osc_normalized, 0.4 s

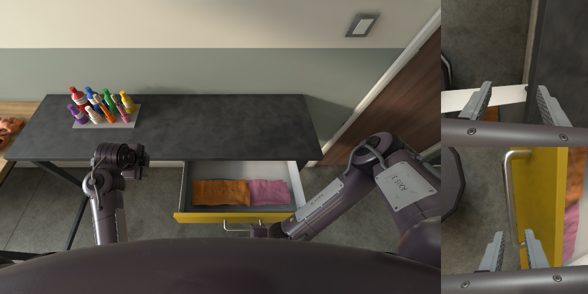R 236 -121 804, 46 -1 -89, 89 0 46, 27. L 443 274 941, 34 -1 -94, 94 0 34, 59. Base. Head 0 57. Camera 124 1 1568, 54 0 -84, 0 -100 0

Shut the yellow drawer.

[0.001, -0.011, -0.013, 0.000, -0.012, 0.000, 0.51, 0.006, 0.015, 0.004, 0.002, -0.008, 0.000, -0.08, 0.000, 0.000, 0.000, 0.000, 0.000]
